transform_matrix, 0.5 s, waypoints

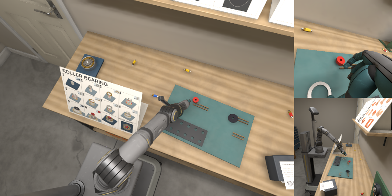R 495 -188 971, 18 17 -97, 69 -73 0, 43, tips 13 1 100, 13 77 100, 5 37 63. Base. Camera 166 -181 1871, 32 17 -93, 35 -93 -5
matrix: 0.705 0.685 0.184 0.495 0.663 -0.728 0.172 -0.188 0.251 0.001 -0.968 0.971; gripper: 0.043; thumb: 0.013 0.001 0.100; index: 0.013 0.077 0.100; middle: 0.005 0.037 0.063
base: 0.000 0.000 0.000

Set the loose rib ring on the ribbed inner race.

matrix: 0.701 0.689 0.186 0.498 0.665 -0.725 0.179 -0.173 0.258 -0.002 -0.966 0.895; thumb: 0.012 0.001 0.100
